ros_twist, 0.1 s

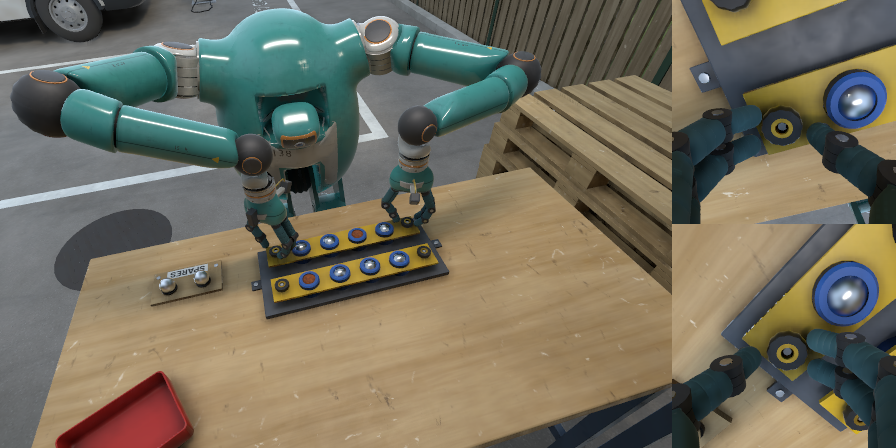R 366 -108 912, 0 -1 -100, 66 75 0, 31, tips 0 -25 146, 12 24 146, -12 24 146. L 364 203 911, 0 0 -100, -35 -94 0, 31, tips 0 25 146, 12 -23 146, -12 -24 146. Base. Camera 924 -73 1493, -70 14 -70, 24 97 -5

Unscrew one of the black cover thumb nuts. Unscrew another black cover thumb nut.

right_twist: {linear: {x: -0.005, y: 0.004, z: -0.001}, angular: {x: 0.00, y: 0.00, z: -2.25}}
right_gripper: {position: 0.032}
right_thumb: {thumb_x: 0.000, thumb_y: 0.000, thumb_z: 0.000}
right_index: {index_x: 0.000, index_y: 0.000, index_z: 0.000}
right_middle: {middle_x: 0.000, middle_y: 0.000, middle_z: 0.000}
left_twist: {linear: {x: -0.004, y: 0.005, z: -0.001}, angular: {x: 0.00, y: 0.00, z: -2.21}}
left_gripper: {position: 0.031}
left_thumb: {thumb_x: 0.000, thumb_y: 0.000, thumb_z: 0.000}
left_index: {index_x: 0.000, index_y: 0.000, index_z: 0.000}
left_middle: {middle_x: 0.000, middle_y: 0.000, middle_z: 0.000}
cmd_vel: {linear: {x: 0.000, y: 0.000}, angular: {z: 0.00}}
